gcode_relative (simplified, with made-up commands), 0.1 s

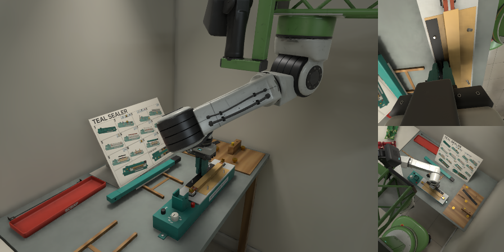R 614 -2 76, 0 0 -100, -100 0 0, 14. Base. Camera 208 762 617, 49 -79 -37, -84 -54 3

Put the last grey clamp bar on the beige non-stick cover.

G91 G1 X0.2 Y0.3 Z5.5
